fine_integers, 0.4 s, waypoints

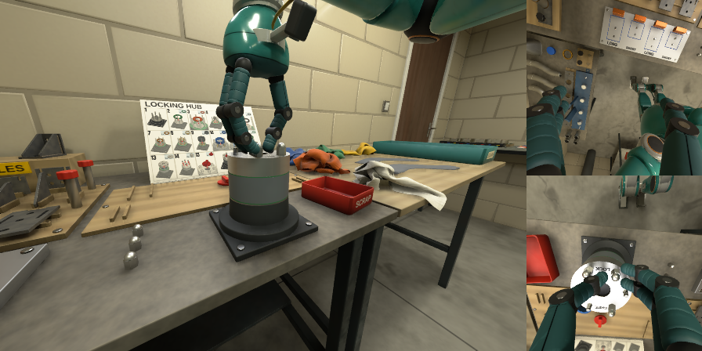R 373 -218 1001, 1 -1 -100, 4 100 -1, 17, tips 0 -17 146, 12 17 147, -12 16 146. L 339 403 1262, 0 0 -100, 0 -100 0, 126, tips 0 75 145, 12 -74 147, -12 -74 147. Base. Head -40 15. Camera 175 -60 1020, 74 -62 -26, -64 -77 0
37320,-21845,100102,562,31358,-91,1678,0,-1738,14592,1151,1715,14663,-1151,1586,14611,33916,40292,126249,-31416,-6,-53,12610,0,7513,14545,1151,-7404,14655,-1151,-7405,14655,0,0,0,-6976,2617

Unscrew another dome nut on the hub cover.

37169,-21726,100134,14649,27721,-61,1646,0,-1729,14597,1152,1788,14663,-1152,1596,14607,33849,40298,126380,-31420,-7,-20,12610,0,7513,14545,1152,-7404,14655,-1151,-7405,14655,2,27,4,-6972,2616
